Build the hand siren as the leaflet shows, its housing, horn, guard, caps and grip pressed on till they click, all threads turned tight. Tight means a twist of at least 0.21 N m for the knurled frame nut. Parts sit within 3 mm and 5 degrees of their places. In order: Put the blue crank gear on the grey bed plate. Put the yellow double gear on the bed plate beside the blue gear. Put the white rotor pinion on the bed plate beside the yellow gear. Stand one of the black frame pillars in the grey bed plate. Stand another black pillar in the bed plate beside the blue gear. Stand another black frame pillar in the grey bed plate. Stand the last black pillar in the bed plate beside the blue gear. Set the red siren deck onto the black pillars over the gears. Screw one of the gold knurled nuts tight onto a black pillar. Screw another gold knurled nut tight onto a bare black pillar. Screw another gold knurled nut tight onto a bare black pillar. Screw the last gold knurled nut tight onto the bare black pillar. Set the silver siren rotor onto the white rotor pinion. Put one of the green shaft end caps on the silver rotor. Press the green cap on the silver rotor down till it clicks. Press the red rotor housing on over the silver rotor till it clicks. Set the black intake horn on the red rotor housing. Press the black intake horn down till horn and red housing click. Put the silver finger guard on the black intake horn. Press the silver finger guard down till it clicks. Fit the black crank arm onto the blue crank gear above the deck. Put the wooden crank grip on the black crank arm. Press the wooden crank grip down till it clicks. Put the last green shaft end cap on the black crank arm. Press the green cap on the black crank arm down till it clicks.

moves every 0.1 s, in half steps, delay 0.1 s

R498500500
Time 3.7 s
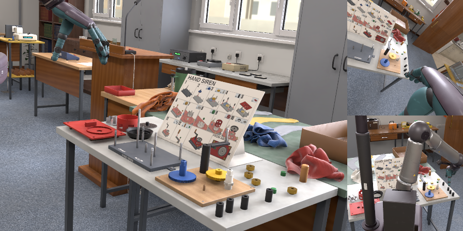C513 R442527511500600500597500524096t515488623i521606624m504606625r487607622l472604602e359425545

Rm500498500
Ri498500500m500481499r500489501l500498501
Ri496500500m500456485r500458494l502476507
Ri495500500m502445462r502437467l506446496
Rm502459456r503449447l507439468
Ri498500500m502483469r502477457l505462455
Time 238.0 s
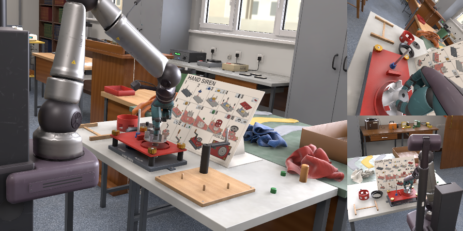C513 R491595599502600500484501599011t517527624i516563626m506545563r490543556l478542551e434487551

R498510498
R500512498
R500514498
R500512498
R500508498
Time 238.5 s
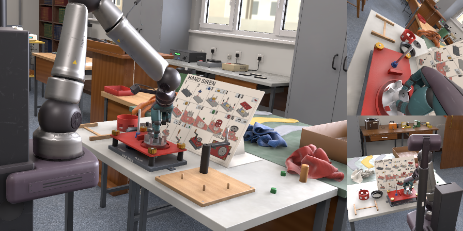C513 R491598599502600500484501599011t517527624i516563626m506545563r490543556l478542551e436488554

hold
hold
Rt500512497i501488496
R500498498t500504499i500496499
Rt500499500i500501500
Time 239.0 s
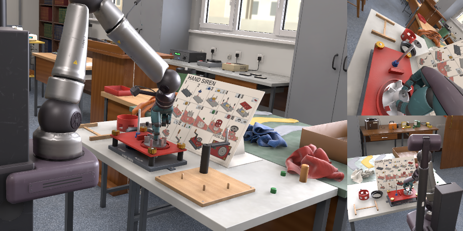C513 R491598599502600500484500599013t517526624i516563626m506545563r490543556l478542551e436488554

R501494496t500497500i500503500
R509482491t500495500i500505500
R520470485t499490500i500512500m500499505r500500503l500498504
R545468472t499494500i500510500m500499506r500499504l500499503
R567472459t499497500i500506500m500500506r500498507l501498506e525510521
R592476448i499501500m500500506r500499504l501499504
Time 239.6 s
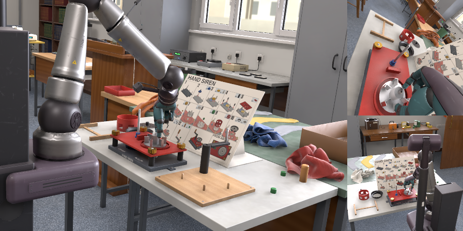C513 R496594596502600500484500599027t516518624i516575626m506544568r490542559l478540554e437488554

R603474441m500500505r500501504l500500503
R611474436500502500500r500500502l500500502
R613474433500504500500m500500502r500500502
R613478433500506500500e580536526
R613482433500508500500r500499501l501500501e585540521
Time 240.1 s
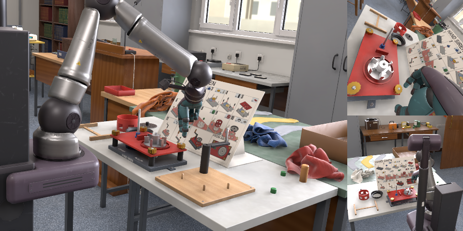C513 R519589583502600500485500599027t516518624i515576626m506544574r490541564l478539559e452494560

R613490433500510500500r500499501e591544515
R615496433502510500500e595548504
R615506433500510500500r500500501e600556495
R613516433500510500500e601562487
R611528434500510500500e600566479
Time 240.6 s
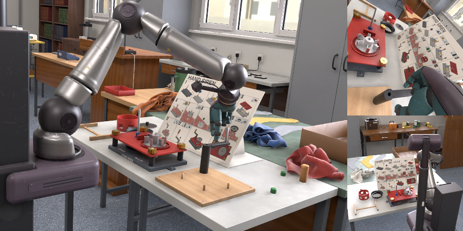C513 R544588569501600500492500600027t516518624i515576626m506544574r490540566l479539560e473505561

R607538436502510500500e599572471
R605548436502510500500e596578466
R601556439500510500500
R597560441500510500500
R592562444500508500500
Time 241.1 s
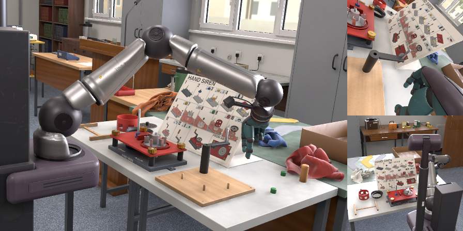C513 R567597555500600500499500600027t516518624i515576626m506544574r490541566l479539560e494522553

R583556451
R569548457500504498500
R549542470
R530536482
R513524492
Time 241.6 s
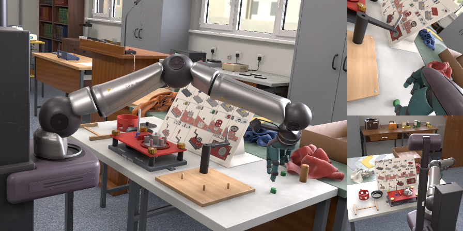C513 R583609546500600500503500600027t516518624i515576626m506544574r490541566l479539560e505537542

hold
hold
R498498500
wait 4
R496498501
R496498502
hold
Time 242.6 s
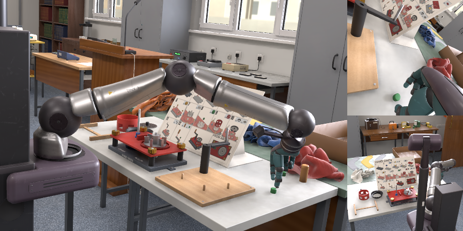C513 R585611545500600500503500600027t516518624i515576626m506544574r490541566l479539560e506539542

hold
hold
R498510500t499505500i500494500
R498520498500498500500e507520505
R498530498i500493500e507522505
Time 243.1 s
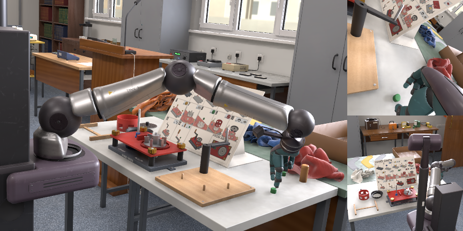C513 R585613546500600500503500600021t515521624i515572626m506544574r490541566l479539560e506539542

R498530500t500504500i500493499
R498524500t500504500i500493499
R496516501t500504500i500494500
R498508498t500504500
Rt500504500i500496500
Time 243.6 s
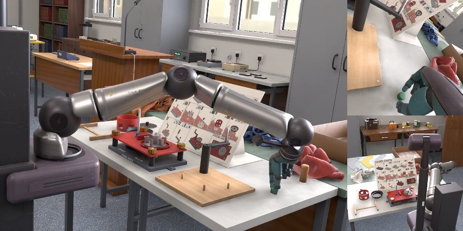C513 R585618546500600500502500600011t515527624i515563626m506544574r490541566l479539560e507542543

Rt500504500i501494500
Rt500504500
Rt500501500i500498500
Rt501506499i501494498m500500499r500500499l500500499
Rt501512496i502489495m500500497r500500497l500500497
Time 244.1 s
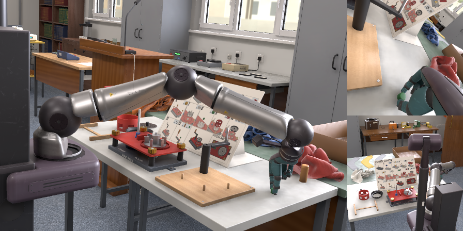C513 R585618545500600500502500600007t515529625i516559626m506544574r490541566l479539559e507542543

R496496501t502516495i503485494
R486482502m500500497r500500497l501500497
R472466505t502516495m500500497r500500497l501501498
R449452509m500500497l501501498
R425446514m500500497r500500497l500500498
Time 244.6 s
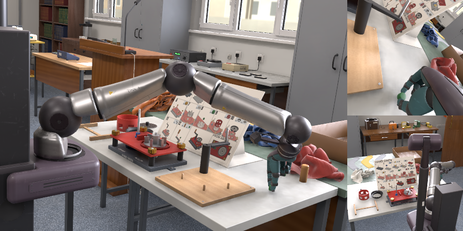C513 R581614546500600500502500600005t515531624i517558625m506544569r490540561l479540555e504536545

R403442516
R390436520i501485495m500500497r500501497l500500498e422400550
R382434521e413402545
R380434521m500500497r500501498l500501498e406406538
R380436525e401410529
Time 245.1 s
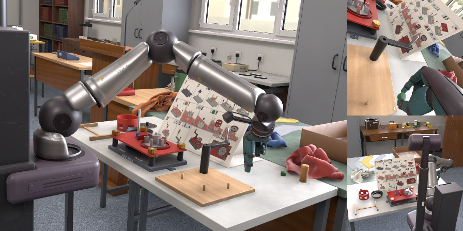C513 R558601550501600500502500600005t515531624i516558626m506544565r490541558l479540552e487515555

R381440531m500501498r499501498e394416521
R380446541e389422516
R381452549r499501499l500501499e384426507
R382460559e381432499
R385466567e381440487
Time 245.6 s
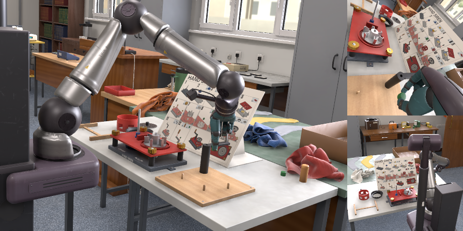C513 R533589559501600500502500600005t515531624i516558626m507545563r490542556l478542551e462497558

R391476576e384448478
R395484582e391456467
R400492589e402464460
R403498593e416470454
R407500594e429476452
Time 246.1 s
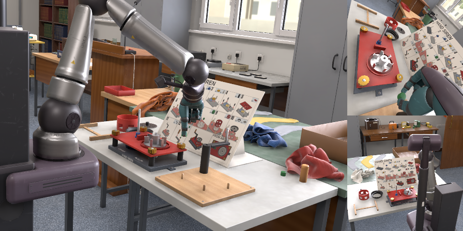C513 R510586578500600500502500600005t515531624i516558626m507545563r490542556l478542551e439487551

R411502592e442482453
R420502585
R430502571
R446504555
R463506539
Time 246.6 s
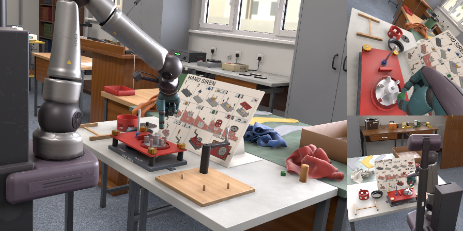C513 R493587596500600500502500600005t515531624i516558626m507545563r490542556l478542551e429484542

R478506521
hold
hold
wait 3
R501500496
R503500496
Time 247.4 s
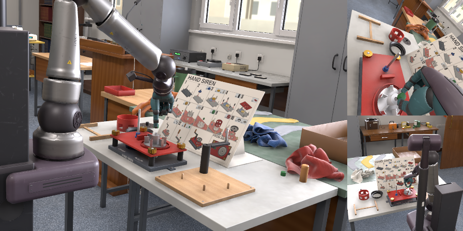C513 R491588599500600500502500600005t515531624i516558626m507545563r490542556l478542551e429484542

hold
R502500498
hold
hold
R498506498506500501500
R498512498512500500500
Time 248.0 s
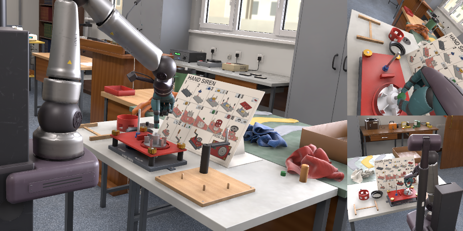C513 R491588598500600500502500600005t515531624i516558626m507545563r490542556l478542551e429485542

R498518498514500500500
R498518498514500500500
R500516498
R499512496
R500510498
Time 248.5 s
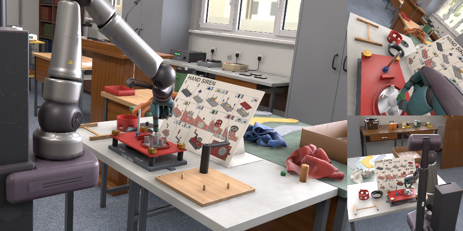C513 R491592599500600509502491600005t515531624i516558626m507545563r490542556l478542551e432485545

R500510498
R500510498
R500508498
hold
hold
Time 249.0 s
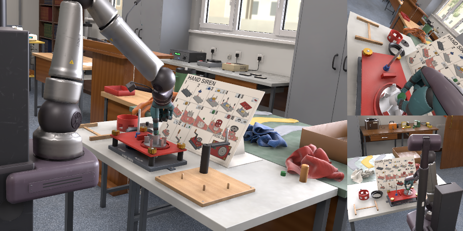C513 R491594599500600509502491600005t515531624i516558626m507545563r490542556l478542551e433486547

hold
Rt501507498i501492497
R500498498t500499500i500499500
Rt500498500i500502500
R500496498t500496500i499504500
R500488498498500500500t500490500i499513499m500500502r500499502l500499501
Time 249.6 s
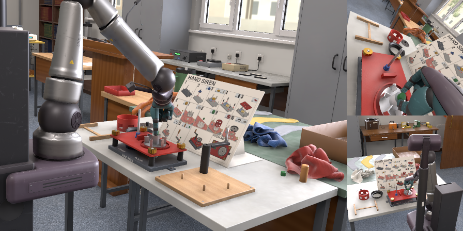C513 R491594599500600509502491600009t515528624i516561626m507545563r490542556l478542551e432486547

R499478496496500501500t500483500i499520499m500499506r501497503l501497503
R500472486494500499500t500489500i500515500m500499504r500499506l501498505
R502472471492500499500t500495500m500499507r500499504
R503482459492500499500m500500505r500500503l500500502
R502494455492500499500m500500505r500500502l500500502
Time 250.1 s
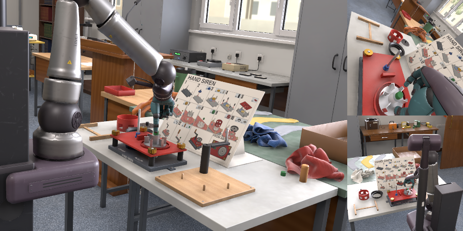C513 R491589595500600504502496600031t515515624i515579625m507544572r490540562l479539556e430484541

R501506464492500499500r500500502
R501512476r500500502
R500514488496500501500r500500502l501500502
R499514494r500500502
R499512496r500500502
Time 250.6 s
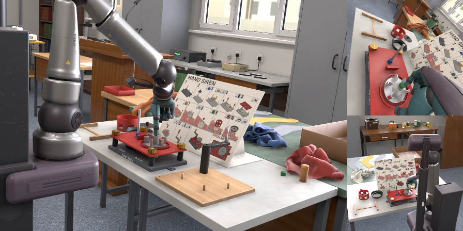C513 R492591590500600501502499600031t515515624i515579625m507544574r490540565l479539559e430484540

R500514498l500500501
R500520498i500499500
R500526498
R499526496
hold
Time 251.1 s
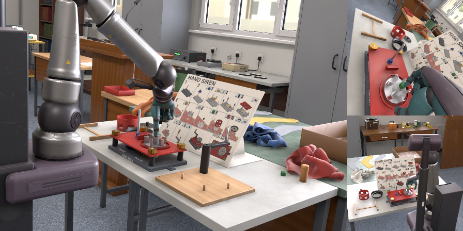C513 R492592590500600503502497600031t515515624i515578624m507544574r490540566l479539560e431484542

hold
hold
R499512496i500501501
R499500496i500501502
R500486498
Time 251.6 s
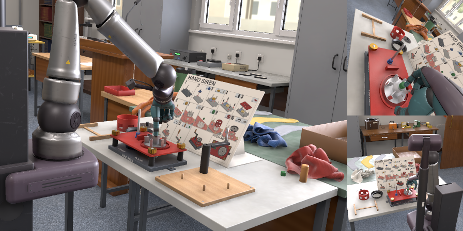C513 R492592590500600503502497600031t515515624i515579625m507544574r490540566l479539560e430484541

R500476498
R500476500
R500484498i500499499
hold
Ri500500499
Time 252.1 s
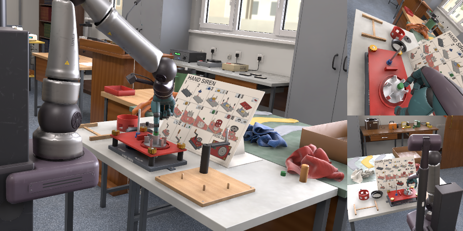C513 R492588590500600500502500600031t515515624i515578625m507544574r490540566l479539560e429484538

hold
Ri500501500
Rt500494501i500509500m499501505r500500501
Rt500477499i501526495m498512524r499502514l500499505
Rt500461492i504539488m497546540r497524541l499506529
Rt499459484i505536486m498576529r496566545l494539545
Rt498471484i505526486m500573508r497580524l490580523
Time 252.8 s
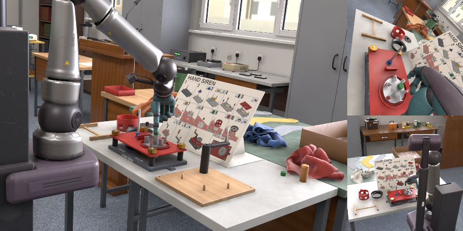C513 R492588590500600500502500600096t515478618i518616615m503586615r487563608l477546591e429484538

Rt498486489m501544493r500562500l490575497
Rt501493494r502531489l497542482
Rt502498497m500504498r501514493l500515486
R500498500t502503503i500495505m500495505r500497504l503496504
R498492512t501512509i500489510m500489510r500490509
